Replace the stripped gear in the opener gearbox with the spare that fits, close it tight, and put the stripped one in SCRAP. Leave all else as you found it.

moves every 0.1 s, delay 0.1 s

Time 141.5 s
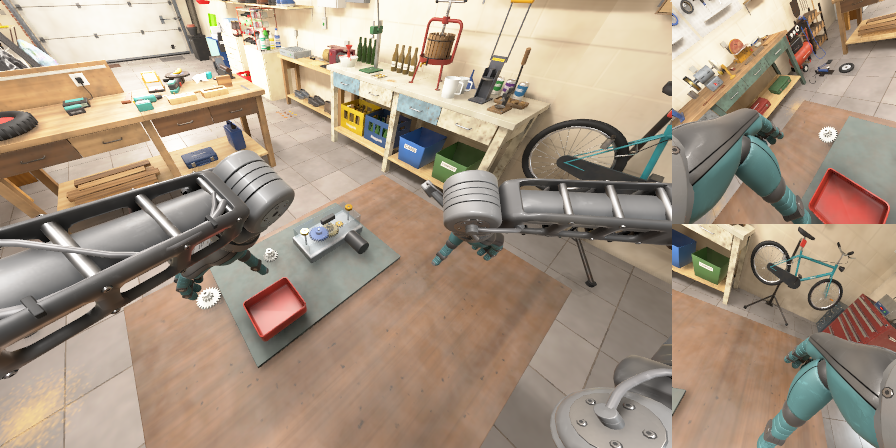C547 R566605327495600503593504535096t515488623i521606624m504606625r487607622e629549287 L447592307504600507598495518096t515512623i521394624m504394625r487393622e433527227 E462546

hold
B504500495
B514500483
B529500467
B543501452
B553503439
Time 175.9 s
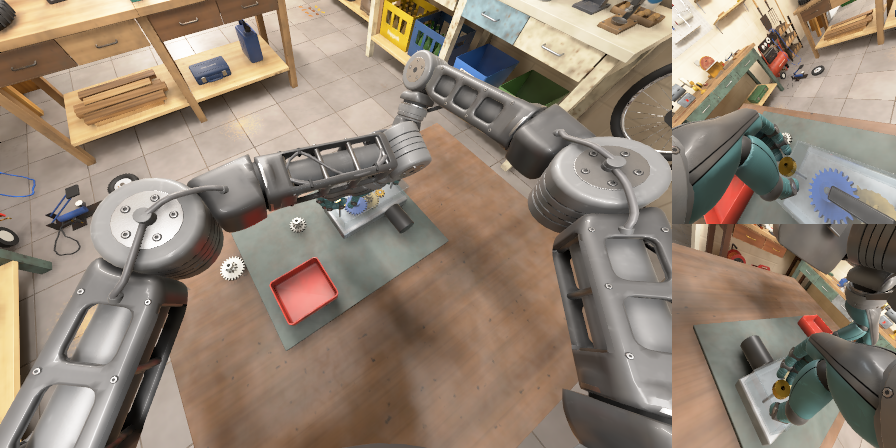C564 R538623349501600501447501415034t515522624i524571625m506571625r490540566e578562293 L499622325500600499599499484033t515478624i524429626m506429626r490460566e449561277 E492564

R501500499500559501500 L500500500501559499500
R500500499500559501500 L500500499501559500500
R500499499500557501500 L499501499501556500500
R500499499501554501500 L499501499500553500500
R500500499501549501500e528479475 L499500499500549499500e457498488
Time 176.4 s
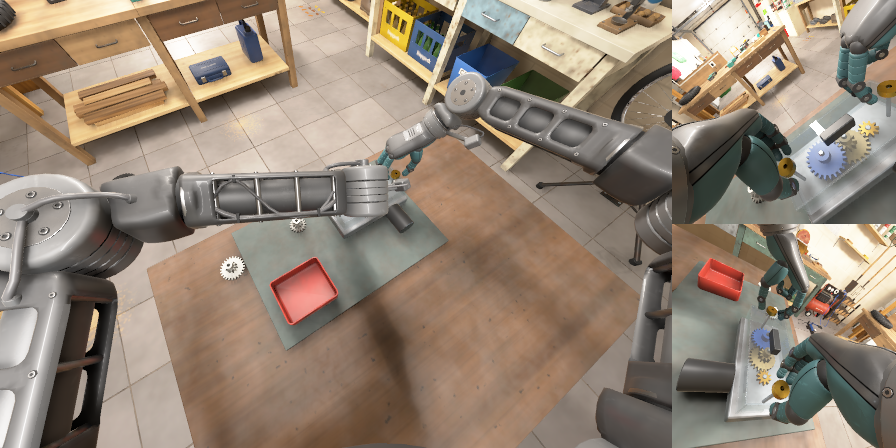C564 R538623349501600499400501502034t515522624i524571625m506571625r490540566e607558281 L499622326500600500537500407033t515478624i524429626m506429626r490460566e424559276 E492564

R499500499501542501500 L500500499500542499500
R499499500500536500500 L499500501500536499500
R500500500500534500500 L500500501500533500500
R501500500500532500500 L500500500500531500500e481502492
R501500499500530500500e489472497 L499500500500529499500
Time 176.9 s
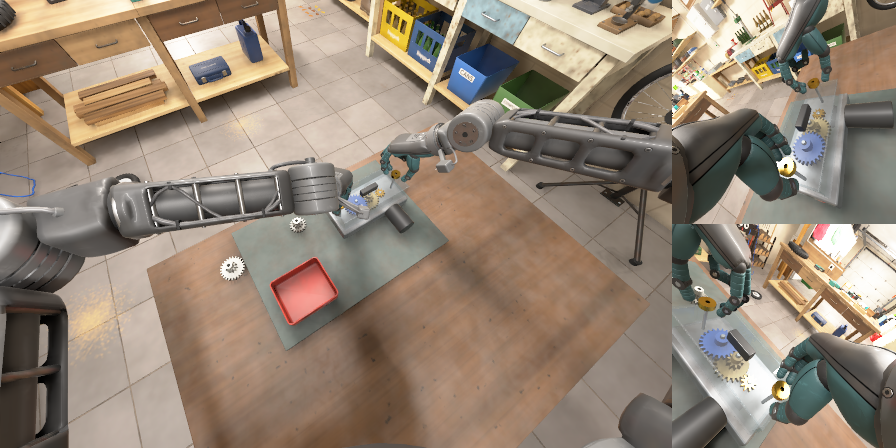C564 R538623349500600500425500567034t515522624i524571625m506571625r490540566e614546272 L499622325500600500467500406033t515478624i524429626m506429626r490460566e407559271 E492564

R500499500500528500500e493485499 L499500501500528499500
R499500500500528500500e498500501 L499500500500528499500
R500500500500531500500e501511504 L500500500500530500500
R500500500501535500500e501519508 L500500500500534500500
R500499501501537500500e497522512 L500500501501536500500
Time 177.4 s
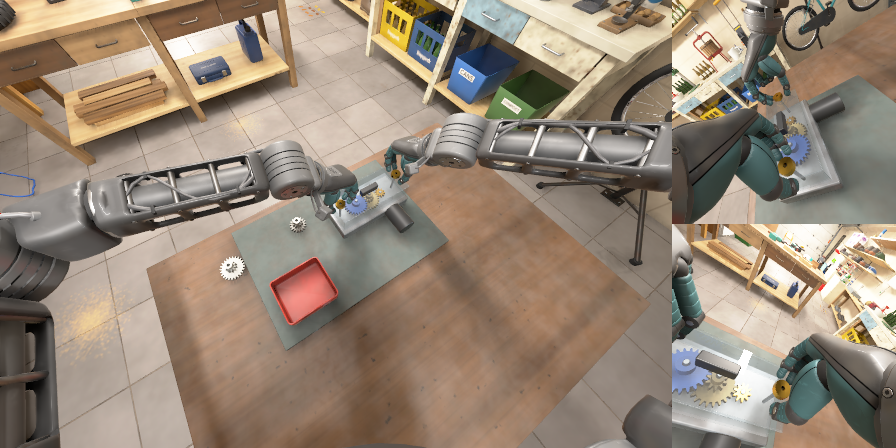C564 R538623348500600499469501595034t515522624i524571625m506571625r490540566e611540272 L499622325500600499424500435033t515478624i524429626m506429626r490460566e401561268 E492564

R500500501501539500500e497513509 L499500501501539500500e505532503
R499501500500542500500 L500500500501542500500e514548506
R499500500500544500500t500503500i500498500m501497500 L500500500500544499500t500497500i500505500m500504500e524551507
R499500501500547500500t500505500i500491500m501496500 L500500500500547500500t500495500i500506500m500506500
R500500500500552500500m500496500e456498522 L499500500501552500500i500506500m500506500
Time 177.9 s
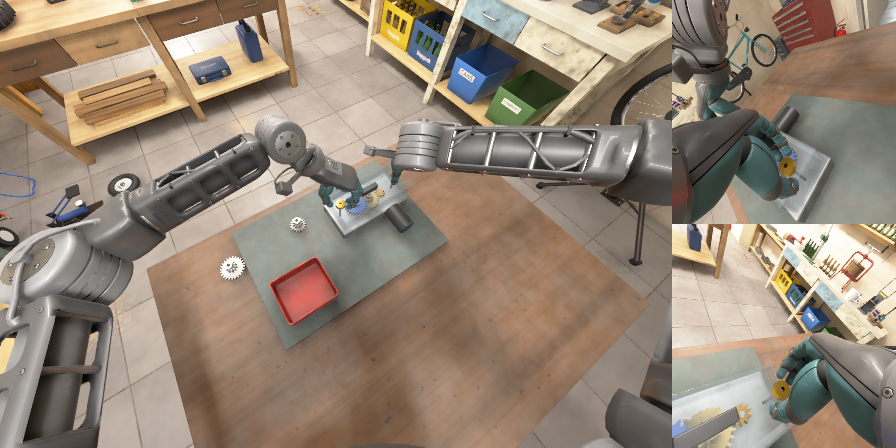C564 R538623348500600500542500591031t515524624i524570625m506570625r490540566e603545280 L499622325501600499400501503029t515476624i524432626m506432626r490460566e406579270 E492564

R500500500500556499500t500504500i500496500m500496500 L500499500501556500500t500496500i500505500m500505500
R500499500500557499500t500504500i500498500m500496500 L501500501501557500500t500496500
R500500500500542499500t500504500m500496500e467508513 L501500500501543500500t500496500i500501499m500501499
R500500499500520500500t501503499m500499500 L499500500500521500500t500498499i500503499m500503499
R500500499500496500500t502508498i499496499m500498499r500500498 L498500500500497501500t500491497i499506498m500505498r500499498
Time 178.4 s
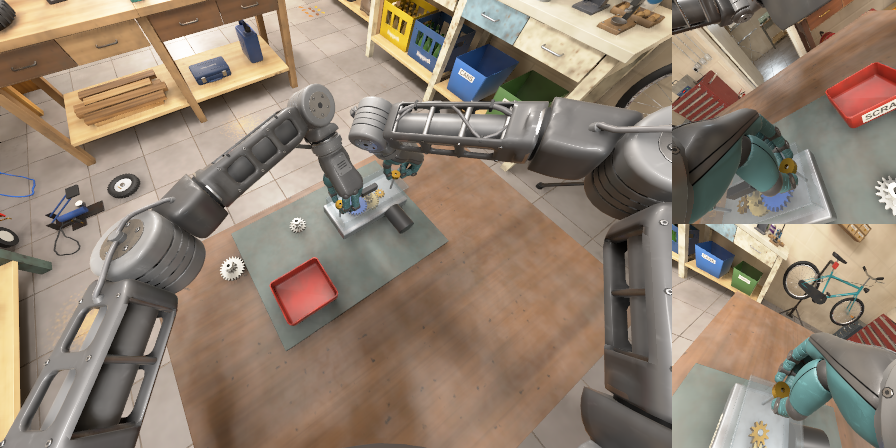C564 R538623349500600500596500528019t514529625i524563625m506563625r490540566e583548289 L499622325501600499437501578019t516471625i524437625m506437625r490460566e432580277 E492564

R500500500500478500500t502514496i498493498m500496498r500500497 L500500500500478501500t500487496i499508498m500507497r500500497
R500500501500462500500t501515496i498492498m499495498r500500497 L499500501500461501500t500490498i499505499m500505498r500500497
R501500501500449500500t500515495i499491497m499494498r500500497e539491482 L499500501500448501500i499505499m500506498r500500497e444508485
R501500500500444500500i499490497m500494498r500500497 L499500501500444500500t501489497i499506498m500507497r500500497
R501500500500446500500t500515495r500500497 L499500501500446500500r500500497
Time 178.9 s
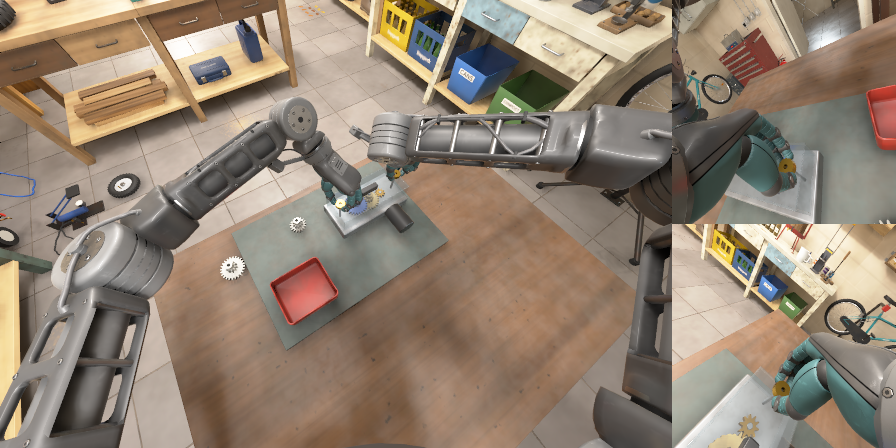C564 R538623349500600500565500576015t515531624i524562625m506561624r490541562e592545286 L499622325499600499405500530016t515470624i524439625m507438625r490460562e418582274 E492564

R501500501500450500500r500501497e540504478 L499501501500449500500r500500497
R501500501500453500500 L499501501500453500500t502491498i499505499m499507498r500499497
R501500501499455500500r500501497 L498501500500456500500
R501500501499459501500e523507484 L499501500500459500500e489493496
R501500501500463501500 L499501500500462500500t501492498m500506498r500499499
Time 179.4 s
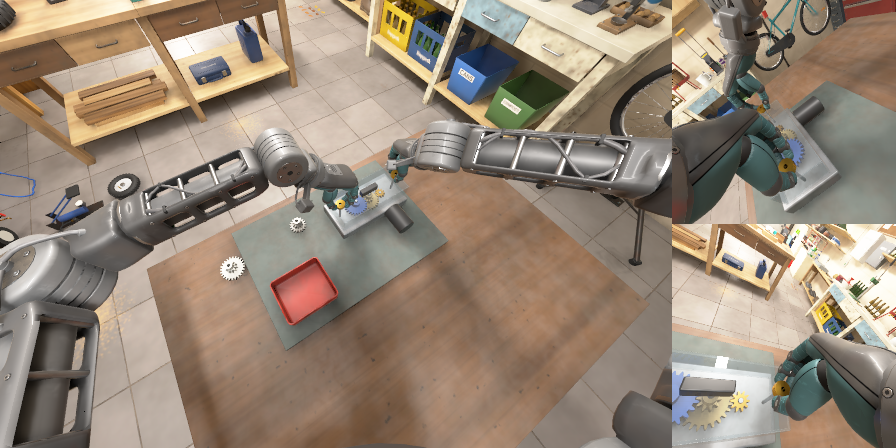C564 R538623348501600500484500599015t515531624i524561625m506562624r490542557e611548275 L499622325500600499415500448016t516469624i524439626m506438625r490459557e401579268 E492564

R500499501500465501500r500501499 L499501501500465500500t501495498i499504498m500504498
R500499501500466501500 L499501500500466501500t501497499i499502499m500503499r500499499
R500500501500467501500e507519499 L499501500500466501500t501498499r500500501
R499499501500467501500t499513496i498492498m500496498e506528501 L499501500500466501500t501494498i499504499m500505498r500500502
R500499501499466500500t499515495m500495498e502530504 L499501500499466500500t501489497i499507498m499507497r500500501
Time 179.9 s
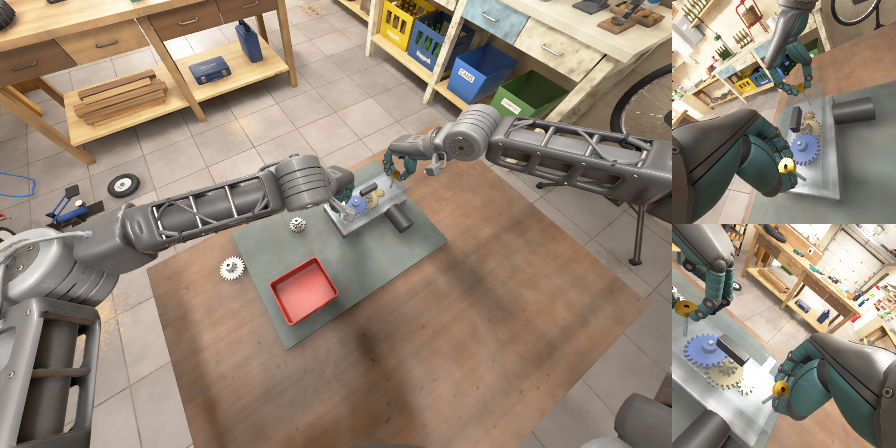C564 R538623349500600500430500571015t515531624i524561625m506562624r490543556e618553271 L499622325501600500462500408018t516471624i523439625m506438625r490458557e403577269 E492564

R500499501499464500500 L500501500499465500500t501485496i499509498m499509497r500499499
R500499501500461501500t500514496 L500501500499461501500
R500499501500458501500 L500501500499458501500e535499512
R500499501500453500500 L500501500499453501500t500488496i499506497m500507497r500500499
R499499501499446500500t499512496m500495498e458509529 L500501499499447501500t500491498i499505498m500505498e547490511
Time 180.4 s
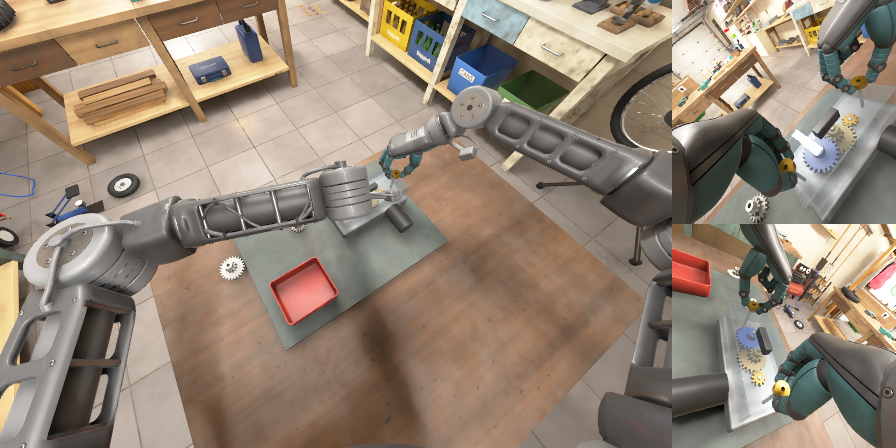C564 R538623349500600501401500510015t515531624i524562626m506562624r490543556e614565276 L499622326501600499530499404015t517470624i524440625m506439625r490457557e416577274 E492564

R499499501499441500500t499511497i499492497m500496498 L501501499499442501500t500493499i499503499m500504499e553470510
R499499501499440500500t499510497 L500501499499440501500t500492498i499504499m500505498
R499499501500439500500m500496499 L500501499499439501500
R499499500500439500500t498510497 L501501499499440501500t501493498m500505498
R499499500499444500500t499511497m500495498 L501500499499444501500e547466494
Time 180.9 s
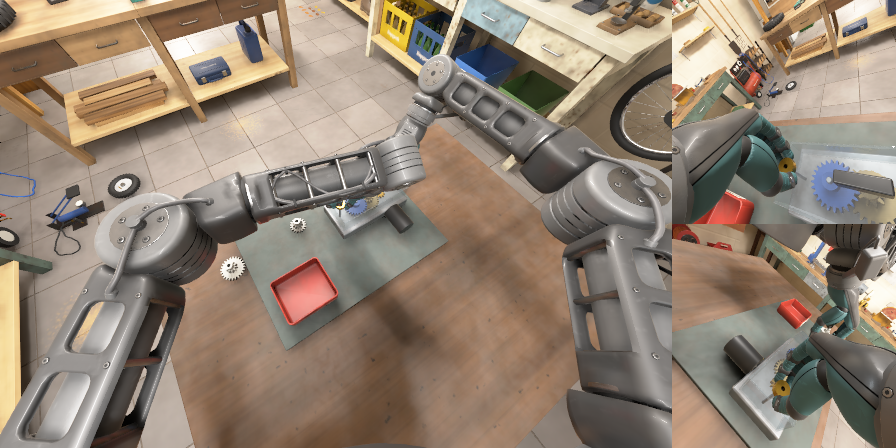C564 R538623349500600501442501419016t515532624i524562625m506563625r490543556e588569291 L499623325500600499598499478016t516470624i524440625m506438625r490457556e441570278 E492564

R499499500499452499500m500494498e453491508 L501500499500452500500t501492498e539477493
R499499499500458499500e463480504 L501500499500459500500e530488493
R500499500500466499500t500506498i499495499m500497499e474478501 L501500499500467500500t500495499i499503499m500503499e524495494
R500499500500477499500t500501500i500499500m500501500 L501500500500478500500t500499500i500501500m500501500
R500499500500488499500t500498500i500502500m500502500 L501500499500489500500t500502500i500498500m500498500e507500498
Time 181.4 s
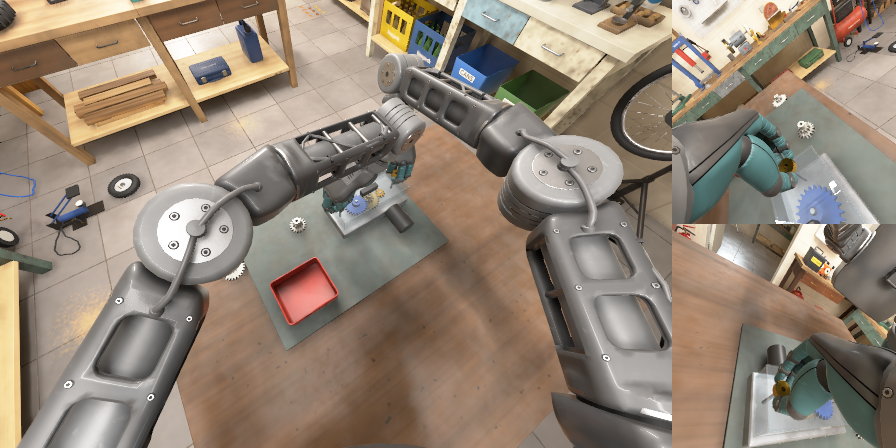C564 R538623349499600500514500401016t514531624i524562625m506563625r490543556e567563295 L499622325500600500586500552017t516470624i524439625m507438625r490457556e460559275 E492564

Rt500497500i500504500m500504500 L501500499499496499500t500504500i500496500m500496500
Rt500493500i500508500m500507500r500499502 Lt500507500i500490500m500492500r500501502
Ri499507500m500507500r500499505 Lt499505500i499490500m500493500r500501505
Rm500504500r500498506 Li500494500r500502506
Rr500498506 Li500499500r500502506
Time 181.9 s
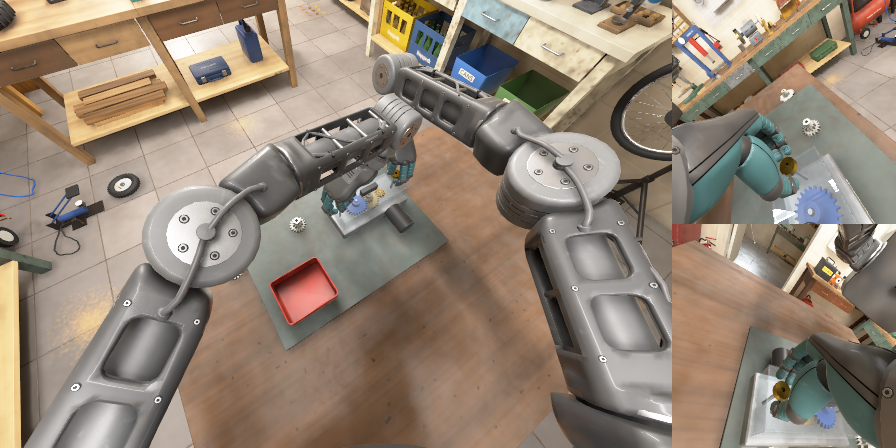C564 R538622349500600500520500402032t514524624i524571625m506571625r490542559e565562295 L499621325501600500582500557033t516477624i524429625m507430626r490458560e462559274 E492564

R499500500500510500500t501499500r500499505 L499501500500511501500r500501505e494499501
R499500500501532500500 L499502501500533501500e480500504
R501500500501551500500e533499497 L500501501500551500500e464504508
R502500500500558500500r500500501 L501500500501557499500e457510509
R501499500500559500500 L500499500501558499500e454511507
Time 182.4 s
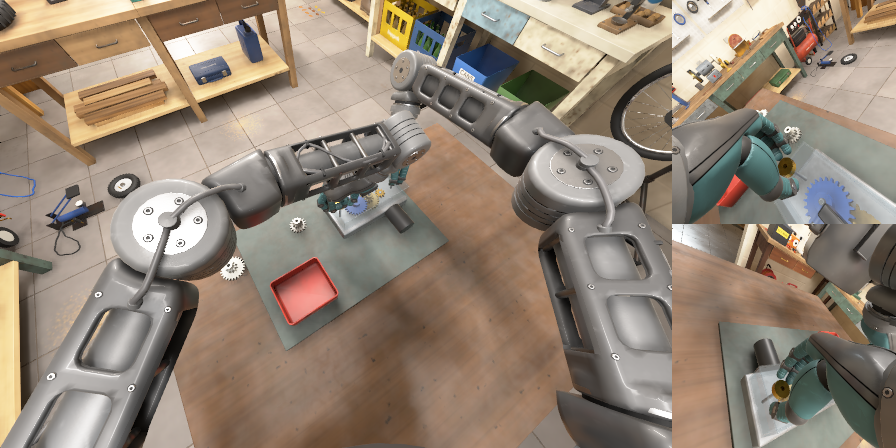C564 R538622349501600501471501404033t515523624i524571625m506571625r490540565e571562294 L499622325500600499600500509034t515478624i524429625m507429625r490460565e455560276 E492564

R500500499500560500500e564497482 L500499501501558500500
R500500499500560501500 L500500500501558500500e456486499
R500499499500559501500 L500500499500558500500
R500498500500557501500 L499500499500557500500
R500500500501554501500 L499501500500553500500
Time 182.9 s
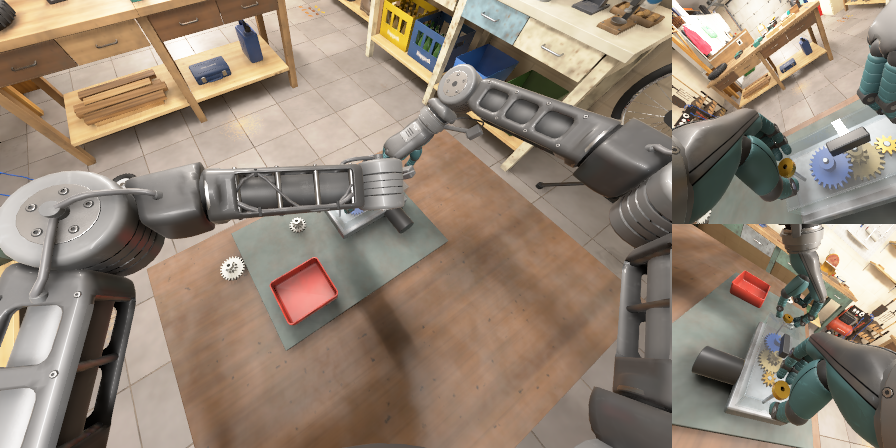C564 R538623349502600500402502478033t515523624i524571625m506571625r490540566e601559284 L499622326500600500558500418034t515478624i524429625m507429625r490460566e431558277 E492564

R500500499501550501500e530481474 L499500499500549499500
R500499499501543501500 L499500499499543499500
R500499500500537501500 L499500500500537500500
R500500500500534501500e499469491 L500500501500533500500e476502490
R500500500500532500500 L500500501500532499500
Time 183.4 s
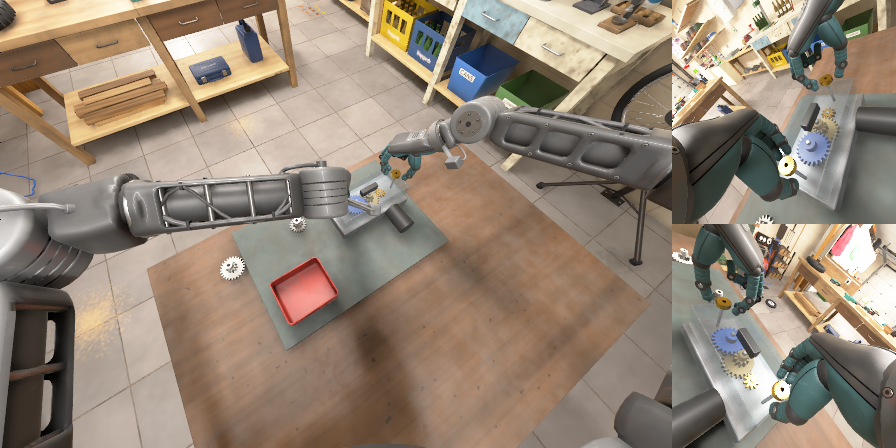C564 R538622349500600500416500555033t515523624i524571625m506571625r490540566e615550273 L499622325499600500482500402034t515478624i524429625m507429625r490460566e410558272 E492564

R501500500500530500500e489469496 L499500500500530499500
R500500499500529500500e492483498 L499500500500528500500
R500500499500529500500e497496500 L500500500500527500500
R500500500500530500500e500508504 L500500500500529500500
R499500501501533500500e502517507 L499500500500533500500
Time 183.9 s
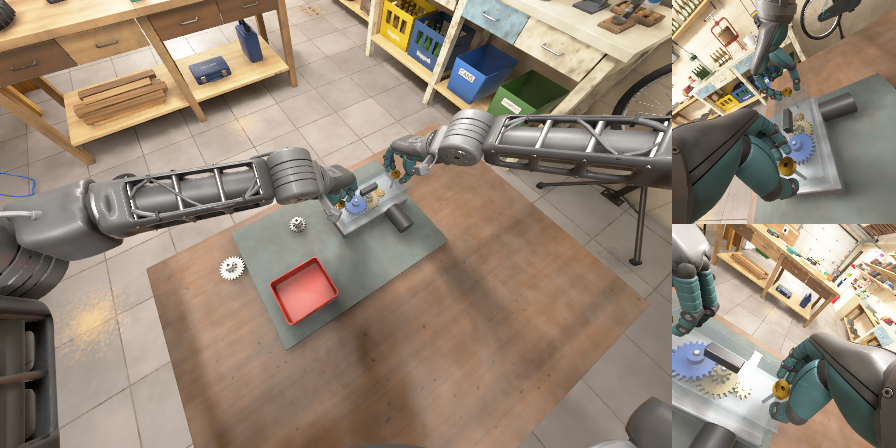C564 R538622348500600500455500589033t515523624i524571625m506571625r490540566e611538271 L498622325500600500435500424034t515478624i524429625m507429625r490460566e402560269 E492564

R499500500501537500500e499523511 L499500501500536500500
R500500501501539500500 L500500501500538500500e503527504
R500500500500541500500e479504517 L501500500500541500500e511543505
R500499501500542500500 L501500500500543500500e520552506
R500500500500546500500t500504500i500495500m500496500 L499500500500546500500t500496500i500505500m500505500e533543510
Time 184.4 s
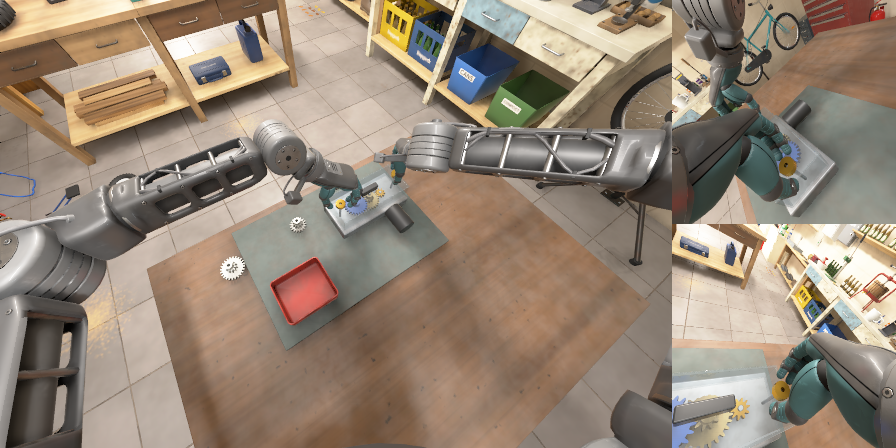C564 R538623348500600500522500598033t515523624i524571625m506571625r490540566e607545277 L499622325499600500402499482034t515478624i524429625m507429625r490460566e402572269 E492564

R500500500500551500500 L499500500500551500500
R500500500500555500500t500504500i500495500m500496500e454502522 L500500501501555500500t500496500i500505500m500506500
R500500500500557500500t500503500i500495500m500496500 L501499501501558500500t500496500i500505500m500505500
R499499500500548499500t500503500i500496500m500496500 L501499500500549500500
R500501499500527499500t500503500i500497500m500496500 L501499500500528500500t499497500i500501499m500500499
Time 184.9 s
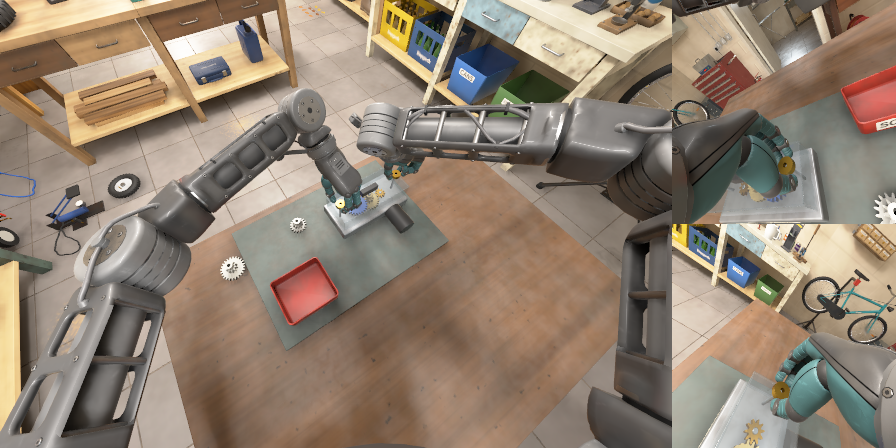C564 R538623348499600500592500540022t515528624i524564626m506565625r490540566e587546288 L499622325500600500427500569022t516472624i524436626m506436626r490460566e425582276 E492564

R499501499500503500500t499500500m500501500 L498500500500503501500t499500500i499502499m500502499
R500501499500483500500t500505499i500497499m500499499r500500499e511493495 L498500500501483501500t500495498i499504499m500504498r500500499e478501498
R500500500500467500500t501508498i499495499m500497499r500500497 L499501500501467501500t501490497i499506499m499507498r500500497
R500500500500452500500t500506499i499497499m500498500 L498501501500452501500t501489497i499506499m499508498
R501500500500445500500t500507498i499496498m500498499r500500497e544494480 L499500501500444500500t502488497i499507498m500508497r500500497e444506484
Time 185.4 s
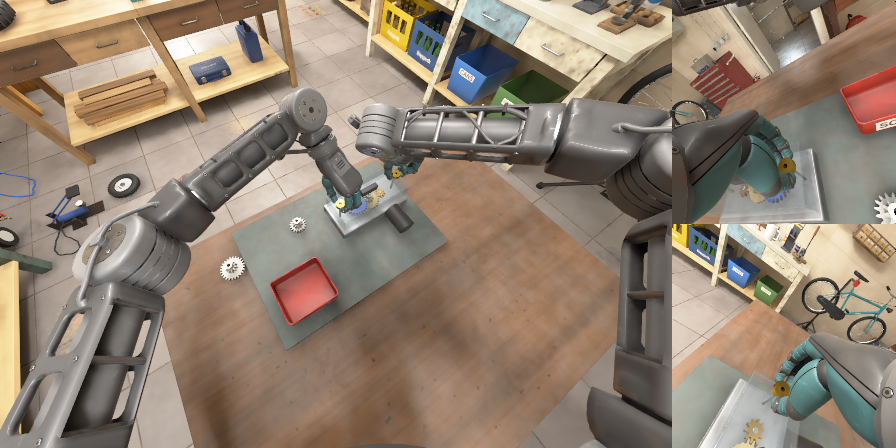C564 R538623348500600500583500556018t516530624i524562626m506563624r490540564e587546288 L499622325499600500417499555017t515469623i524438625m506437625r490460564e425581276 E492564

R501500500500445500500t500508498m500497499r500500497 L499500500500444499500t502488496i499508497m500509496r500500497
R500500500500448500500t499510497i499495499e541501477 L499500500500447499500
R501499500500452500500t499511497i499494499m500496499r500500497 L499501500500451500500m500508497r500500497
R501500501500455500500t499513496i499492498m499495498 L499500500500455500500
R500500501499458500500t499513496r500501497 L499500500500457500500r500499497
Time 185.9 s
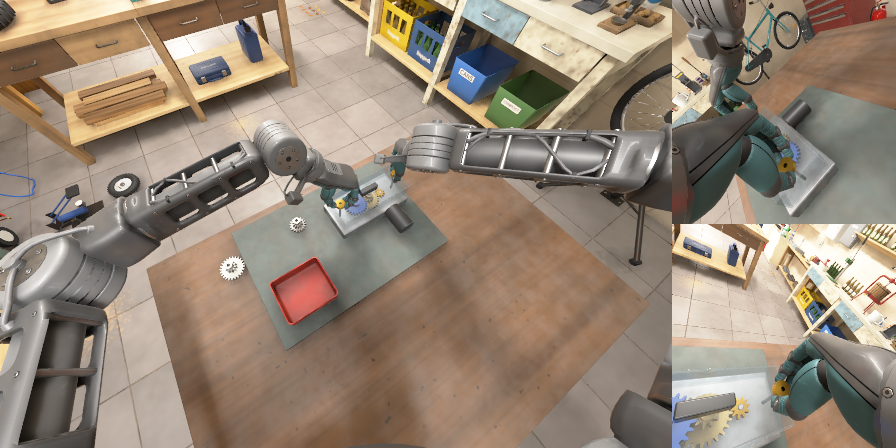C564 R538623348501600500504500600017t516531624i523562625m507563625r490540560e607545277 L499622325499600499406499466015t515468623i524438625m506438625r490460559e403580269 E492564

R501499501499462501500t499515495i499490497m500493497e518506487 L499500500501461500500
R501499501500465501500r500501498 L499500501501464500500e499497500
R501499501500466501500r500501499 L499501501500466500500r500499499
R500499501500466501500e508517498 L499501501500466500500
R500499501500466501500t500514496r500501499e507526501 L500500500500466500500
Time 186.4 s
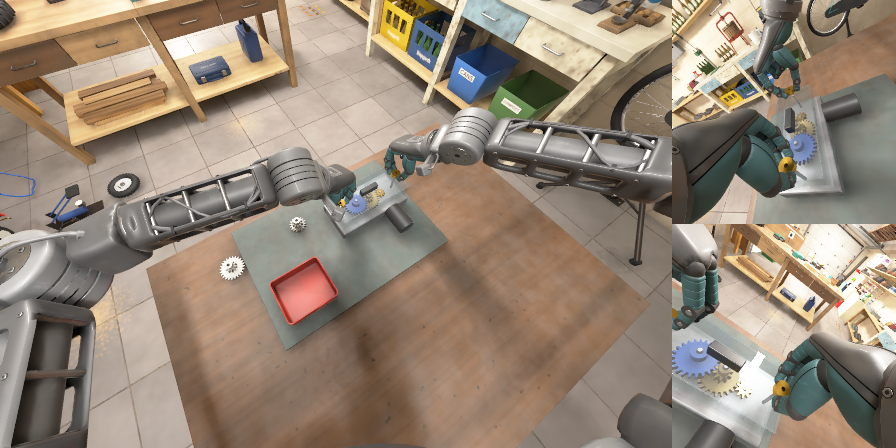C564 R538622348501600500442500581016t515531624i524561625m507563624r490542557e616549271 L499622325500600499447499415016t516469623i524438625m507438625r490458556e401577268 E492564

R500499501500466501500 L500500500500466500500
R500499501499466500500t500510497i499494498m499494498r500501499 L500501501500466500500t500491498i498505499m499505498r499499499
R500499501500463500500t500511497 L500501501500463501500t499492498m499504498
R499499501500459500500t500510497m499495498 L500500501500459501500t500491498
R500499501500454500500t500512496m500494498 L500501500500455500500t500488496i499506498m500505498e540500512
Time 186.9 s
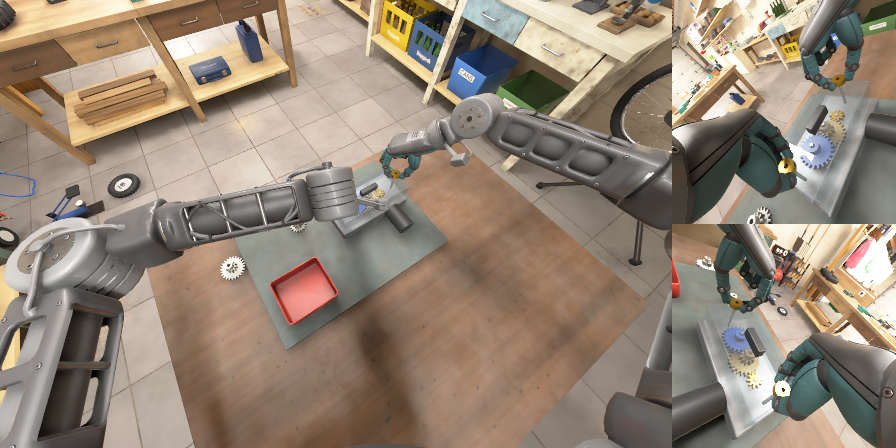C564 R538623349500600500405500531016t515531624i524561625m506563624r490543555e616561274 L499622326500600500509500400016t515470624i523439625m506439624r489457555e411577273 E492564

R500499501500448500500t500514496i499492498m500493498e464511527 L500501500499449500500t501487496e544493511
R499499501500442501500t500515495 L500501500499443501500e553475511
R499499501500439500500m500493497 L500501500499440501500t501486496i499506498m500506498e554467508
R499499501501439500500t500514496 L500500500500439501500t502486496
R499500501501439500500t500512497i498494498m500494498 L500500499500439501500
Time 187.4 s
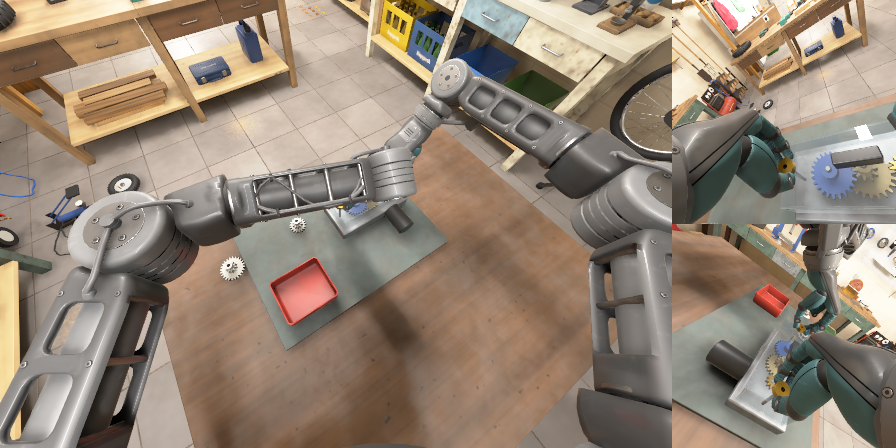C564 R538623349500600500421500438016t515531624i524561626m506562625r490543555e597567287 L499622326500600500588500452016t514470623i524440624m506438625r489457555e435570278 E492564

R499499500500441499500t499511497 L500501499500442501500e549472495
R499499500500447498500t499510497m500495498e448494510 L499500500500447501500i498507498e544473492
R499500500501452498500t499509497i499495498e460483505 L499500499500452500500e536486492
R499499500501462499500t499505499i500498499m500498499e473480502 L500500499500463499500t501493499i499503499m500503499e525495494
R500499500501476499500t500501500i500501500m500501500 L500500499500477499500t500499500i501500500m500499500
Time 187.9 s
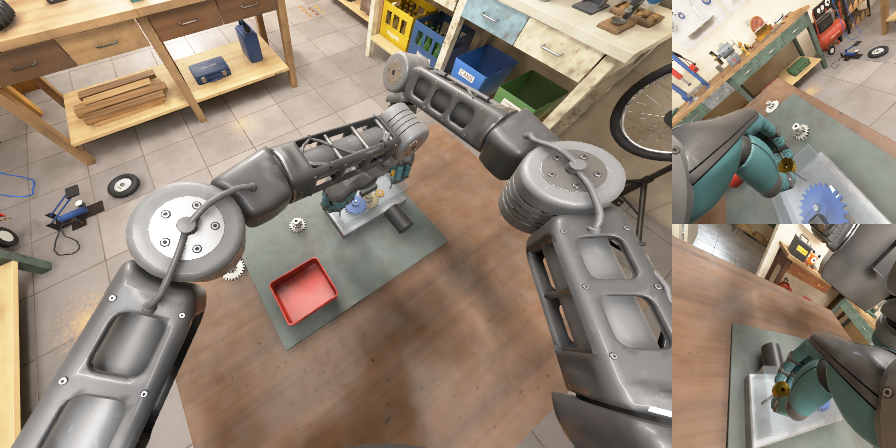C564 R538622349499600500505500400017t516530624i524561625m507562625r490543555e569565294 L499622325499600500590501544016t514469623i524439625m506438625r489457555e458560275 E492564

R500499500501488499500t500498500i500502500m500503500 L500500499500489500500t500502500i500498500m500498500e506500498
Rt499497500i500504500m500505500 Lt500504500i500496500m500496500
Rt499493500i500509500m500507501r500499503 Lt500506500i500492500m500492500r500501503
Rt499494500r500498506 L500501500t501506500i500492500r500501505
Rt499497500r500497507 Lt501503500i500495500r501501505
